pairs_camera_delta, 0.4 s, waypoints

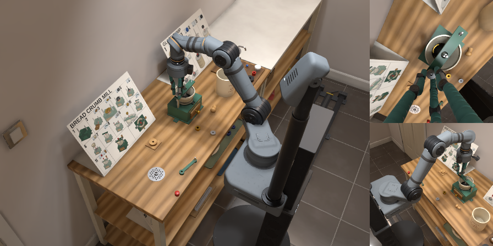R -33 -147 1820, 0 67 74, 70 -53 48, 25. Base. Camera 1423, 0 -67 -74

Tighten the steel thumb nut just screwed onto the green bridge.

position x=+0 y=+1 z=+0 rotation rx=+0.0 ry=-0.5 rz=-0.6 grip=+11 | base forward=+0 left=+0 turn_left=+0.0
